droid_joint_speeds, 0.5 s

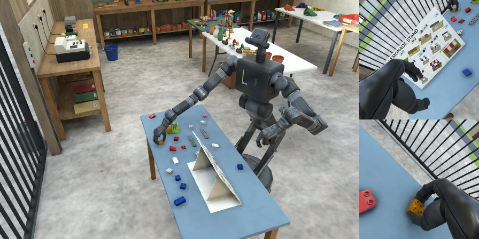R joints 51 13 -28 35 19 -44 18, 673 -278 18, 0 0 -100, 99 -15 0, 26, tips 15 25 124, 23 66 125, 6 66 125, -10 40 63, -21 39 57. L joints 23 63 7 102 83 -90 -21, 423 424 312, 0 0 -100, -82 57 0, 47, tips 15 -15 124, 24 -78 125, 7 -77 125, -10 -40 66, -21 -39 59. Torso joints 336. Base. Camera 1476 1058 1260, -49 -67 -56, -79 61 -3

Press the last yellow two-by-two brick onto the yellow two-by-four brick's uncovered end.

[-0.20, 0.31, 0.04, 0.94, -0.06, -0.68, 0.39, 0.89, 0.000, 0.002, 0.000, 0.000, 0.000, 0.000, 0.000, -0.003, 0.000, 0.000, 0.000, -0.009, -0.001, 0.000, -0.003, 0.00, 0.00, 0.00, 0.00, 0.00, 0.00, 0.00, 0.51, 0.000, 0.000, 0.000, 0.000, 0.000, 0.000, 0.000, 0.000, 0.000, 0.000, 0.000, 0.000, 0.000, 0.000, 0.000, -0.001, 0.000, 0.000, 0.000]
